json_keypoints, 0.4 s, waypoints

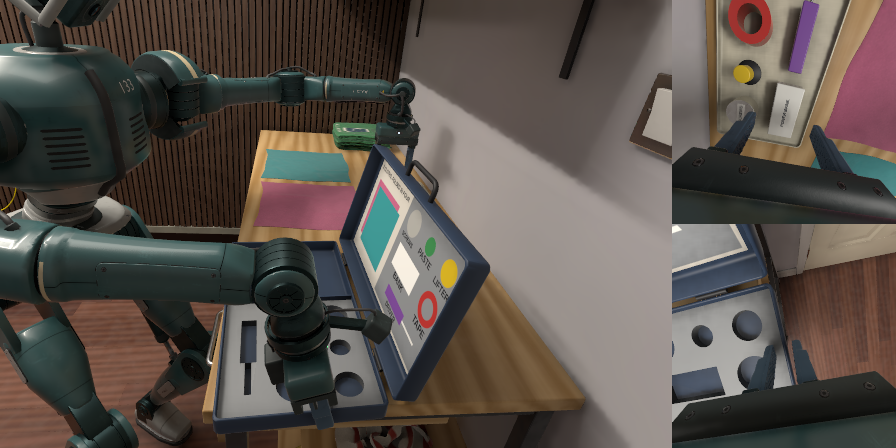R 639 -101 33, 19 16 -97, 63 -78 -1, 24. L 420 639 83, 1 0 -100, -82 -57 -1, 76. Base. Camera 788 -405 474, -40 79 -47, 87 49 8
{"right": {"points": [617.0, -120.7, 149.7, 625.5, -84.0, 33.7, 653.1, -118.1, 33.2]}, "left": {"points": [418.8, 638.8, 203.0, 380.3, 611.6, 82.7, 459.0, 666.5, 83.3]}, "base": [0.0, 0.0, 0.000]}

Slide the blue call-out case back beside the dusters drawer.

{"right": {"points": [616.8, -120.6, 150.0, 633.1, -93.4, 33.9, 645.5, -109.1, 33.6]}, "left": {"points": [418.9, 638.8, 203.1, 380.3, 611.5, 82.8, 459.0, 666.5, 83.4]}, "base": [-0.2, 0.2, 0.000]}
